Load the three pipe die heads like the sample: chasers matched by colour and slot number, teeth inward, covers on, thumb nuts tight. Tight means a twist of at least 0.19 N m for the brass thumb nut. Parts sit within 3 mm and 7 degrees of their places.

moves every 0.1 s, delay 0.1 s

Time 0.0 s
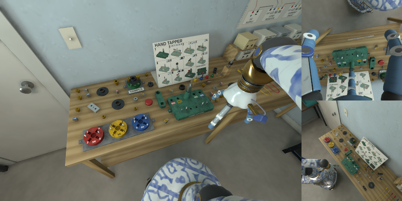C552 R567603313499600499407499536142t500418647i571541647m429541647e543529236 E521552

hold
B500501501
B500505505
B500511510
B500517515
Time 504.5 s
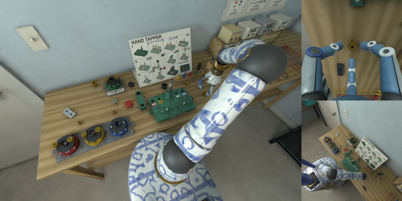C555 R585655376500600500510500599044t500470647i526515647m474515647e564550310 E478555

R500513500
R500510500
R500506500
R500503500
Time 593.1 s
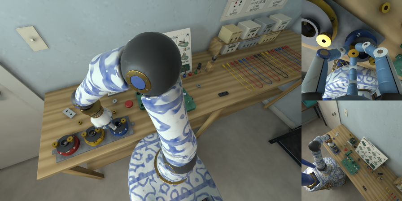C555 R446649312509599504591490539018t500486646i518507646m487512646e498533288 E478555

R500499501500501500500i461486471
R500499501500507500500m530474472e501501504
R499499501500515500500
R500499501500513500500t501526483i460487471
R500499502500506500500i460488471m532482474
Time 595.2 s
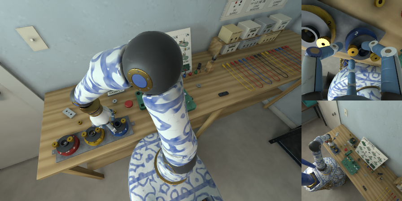C555 R446648313510599503596490525048t500470646i528517647m472516646e499533289 E478555

R500501499i496497500m504498500
R500502499i496497500m504498500
R500500500500499500500t500502499i497498499m503498499
R500499500500498500500t500511496i486492494m514492494
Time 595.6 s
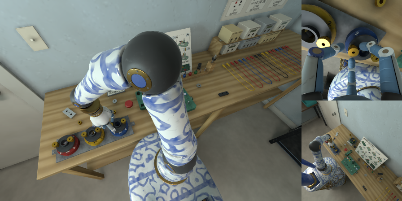C555 R446648312510599503596490525039t500473646i524514647m476514646e498533289 E478555

R500499500500496500500t500502499i497498499m502499499
R500500500500492500500t500507498i490494496m510494496
R500500499500487500500t500494503i504503503m494503504
R500501499500480500500i505503502m495503503
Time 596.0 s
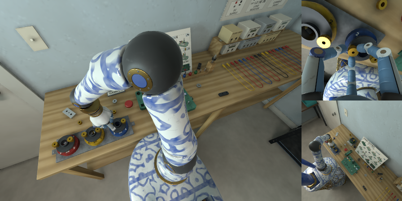C555 R446648312510599503594490531026t500479644i518511645m482510644e498533289 E478555

R500502499500473500500i506503503m493505503
R501502499500476500500i503502501m497502501
R501501500500487500500i501500500
Ri499500500
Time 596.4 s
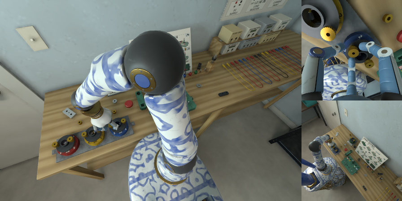C555 R446649312508599506578490562037t500474647i523513647m477513647e499532288 E478555

hold
Ri499500500m501500500
Rt500506500i495497500m505497500
hold
Rt500506500i495497500m505497500
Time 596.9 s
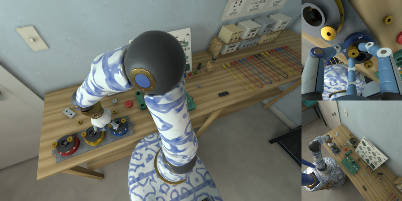C555 R446649312508599506577490563034t500475647i522513647m478513647e499532288 E478555

Rt500506500i495497500m505497500
Rt500506500i499499500m505497500
Rt500506500i499499499m501499500
Rt500506500
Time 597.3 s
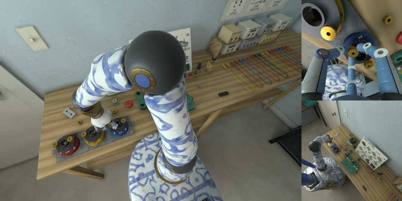C555 R446649312508599506577490563022t500483647i518511648m483510648e499532288 E478555

Rt500506497i489494495m510494495
Rt500517490i475485485m525486485
Rt500521486i470483480m530483479
R500500500500501500500i471484481m529484480
R501500500500503500500
R501500500500507500500t500519489i471487482
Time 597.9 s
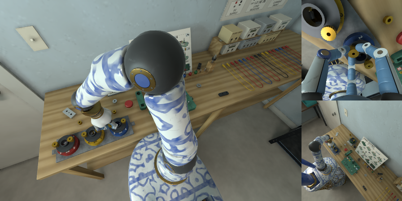C555 R446649312508599506577490562017t500487646i517508647m484509647e499532289 E478555

R501500500500511500500
R500500500500514500500t500522487i467487478m531481477
R500500500500517500500t500524484i463485474m533479473
R500499501500514500500t500527482i460484470m535476469
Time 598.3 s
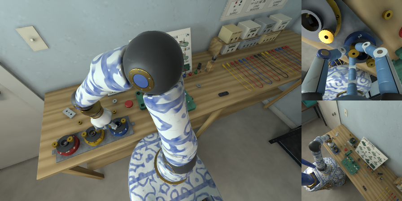C555 R446649312509599505586490551017t500487646i518507647m486511647e499533289 E478555

R500499501500507500500t500524484i461486473m532478473
Rt500519489i466490480m527486481
R501499501500501500500t500522486i463489476m531485477
Rt500525484i459486471m534484474
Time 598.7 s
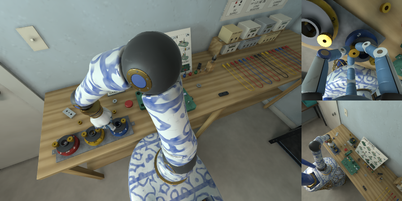C555 R446649312509599504591490539016t500488645i519507647m485506646e498533289 E478555

Rt500526483i458486469m535483472
R501500501500505500500
R500500501500513500500
R500499502500514500500i458487469m535482471
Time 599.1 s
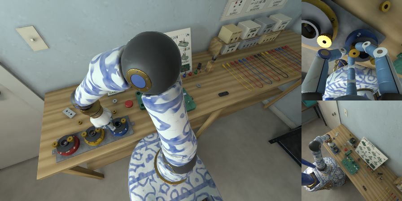C555 R446649312510599504593490534016t500488645i519506647m486507646e498533289 E478555

R501499502500508500500
R501499502500503500500t501524484i456489469m534479471
hold
hold
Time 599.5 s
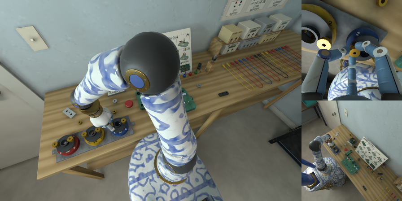C555 R446649312510599503596490525016t500488645i520505647m487509646e498533289 E478555

R501500502500509500500t501524484i455491469
R501500502500517500500
R501499502500513500500t501524484m533477470
Rt501523485i455493469m532476471
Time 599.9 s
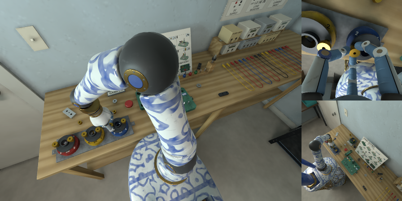C555 R446649312510599502599490511016t500489645i519504646m487511646e497533289 E478555

R502500501t501523485i455494469m533475470
Rt501523485
R502500500500502500500t501523485i455495468m533474469
R502500501499509500500t502523485
R502500501499516500500t502522485i455496468m532473469
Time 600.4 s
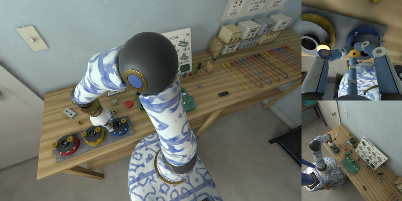C555 R446649312510599501599490509016t500489645i518504646m486511647e497533289 E478555

R502500500500513500500t502522486i454497469
Rt500523484i463485471m535486472
Rt500519487i469483473m525497482
R506499492i471484475
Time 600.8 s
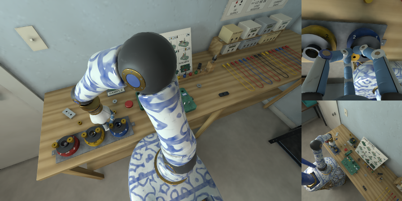C555 R445649313509600500599491493002t500494642i510505644m492492639e497534289 E478555

Ri476490479m525496482
R507497494t500510494i484496489m517500490
R506495494t500491501i503507501m498511502
R506496494t500478504i518516506m482520507
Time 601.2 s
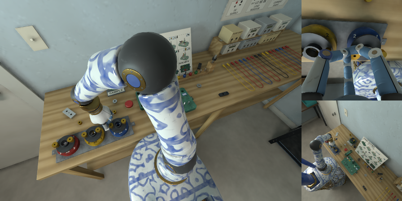C555 R445649313509600500599491493001t500494642i507496640m493491639e497533289 E478555

Rt500477504i521518507m480521507
Ri519521507m482519506
Ri514518504m491511502
Ri504509501m498505500
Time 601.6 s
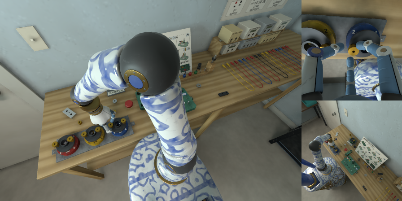C555 R446648312510599499599490493039t500471646i525510646m475510646e497533289 E478555

Ri499502500
Ri496499500
hold
hold
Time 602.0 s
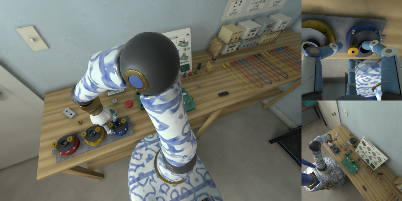C555 R446648312510599499599490493048t500469647i529517647m473515646e497533289 E478555

Ri499499500
hold
Rt500505500i496497500m503498501
R500500500500499500500i496497500
R500501501500498499500i496498500m504498500
R500500500t500506498i492495497m508496497
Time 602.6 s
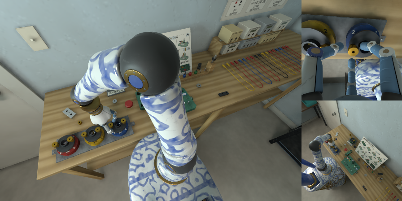C555 R446648312510599499599490494041t500472647i525514647m475514647e497533289 E478555

R500499500500498500500t500501500i499500500m502499500
R501499500500496500500
R501500500500493500500
R500500499500487500500
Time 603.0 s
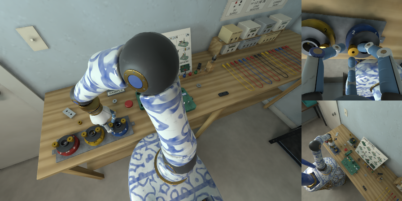C555 R446648313511599500599489498033t500475646i521512646m479512646e497533289 E478555

R500500499500479500500
R501500499500471500500
R501500499500465500500
R501502499500463500500
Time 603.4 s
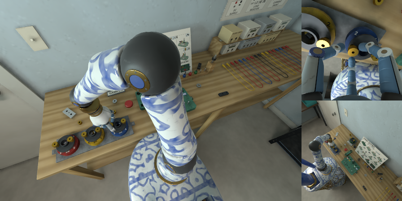C555 R446648312510599503596489527035t500475646i522513647m478513647e498533288 E478555

R501502500500470500500
R500501500500484500500
hold
hold
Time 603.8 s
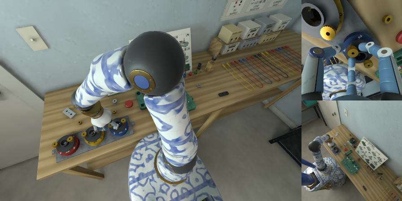C555 R446648312508599507577490563035t500475646i522513647m478513647e499532288 E478555

Rt500502500i498499500m503499500
Rt500505500i496497500m505497500
hold
Rt500505500i496497500m505497500
Rt500505500i495497500m505497500
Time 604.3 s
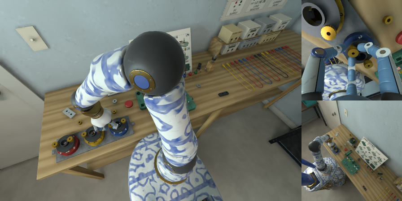C555 R446649312508599507577490563027t500479647i519511647m482511647e499532288 E478555

Rt500505500i499500500m501499500
Rt500505500
Rt500505500
Rt500504498i492496497m508495496
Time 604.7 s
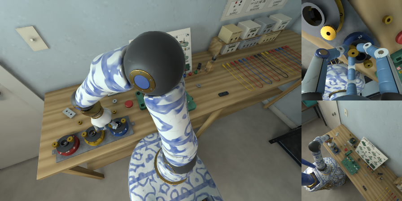C555 R446648312508599507577490563022t500484647i519511647m483510648e499532288 E478555

Rt500514492i478487488m523487487
Rt500524484i466480475m534480474
Rt500527481i464479470m537479469
Rt500527482
R501500500500501500500
R501500500500504500500t500526483
R500500500500508500500i464480471
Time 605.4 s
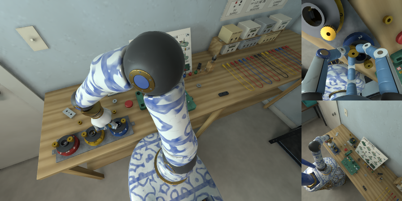C555 R446649312508599506577490563017t500487645i516509646m485509646e499532288 E478555

R500500500500512500500
R500500500500515500500
R500500500500517500500
R500500501500512500500t500524485i464484474m532477473
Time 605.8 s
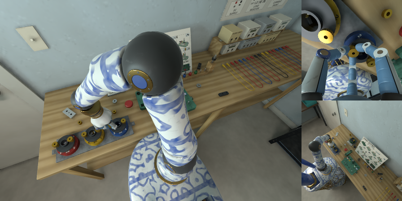C555 R446649312509599505586490549017t500487645i518507646m487511646e498533288 E478555

Rt500524484i462486473
Rt500526483i460486471m531474471
hold
R500500501500501500500i460487471m533478471
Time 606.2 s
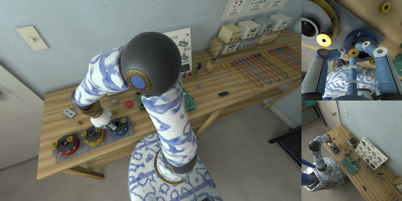C555 R446649312510599504591489540017t500487645i519506646m487511646e498533288 E478555

R500500501500508500500m534484473
R500500501500515500500
R500500502500513500500
hold
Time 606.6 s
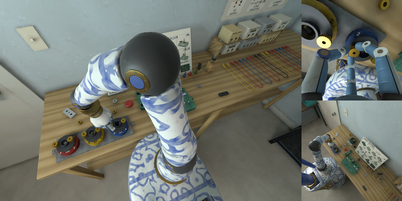C555 R446649312510599503595489530016t500488645i520506646m486507646e498533289 E478555

R501500502t501524484i458489470
hold
R501500502500502500500
R501500502500509500500t501524484i457490470m533480472
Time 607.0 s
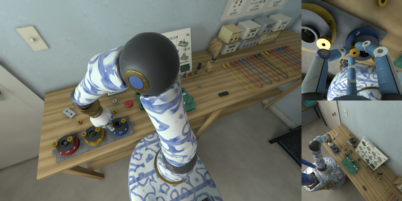C555 R446649312510599503596489525016t500488645i520505646m487508646e497533289 E478555

R501500503500516500500
R501500503500513500500t501523485i456491470
Rt501521486i457491469m533489474
Rt500520487i467482473m525496481
